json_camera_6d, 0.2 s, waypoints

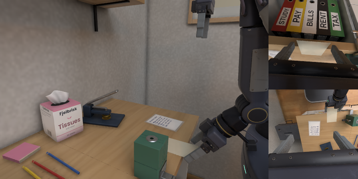R 248 -201 593, 0 96 27, -49 24 -84, 110. L 195 199 548, -55 67 50, -48 24 -85, 102. Camera 354, 1 -96 -28
{"right": {"position": [0.248, -0.201, 0.593], "rotation": [0.870, 0.139, -0.474, -0.494, 0.237, -0.837], "gripper": 0.110}, "left": {"position": [0.195, 0.199, 0.548], "rotation": [0.689, 0.699, -0.192, -0.478, 0.238, -0.846], "gripper": 0.102}}

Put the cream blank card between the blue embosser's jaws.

{"right": {"position": [0.248, -0.201, 0.593], "rotation": [0.870, 0.140, -0.474, -0.494, 0.238, -0.837], "gripper": 0.110}, "left": {"position": [0.195, 0.199, 0.548], "rotation": [0.689, 0.699, -0.192, -0.478, 0.238, -0.845], "gripper": 0.082}}
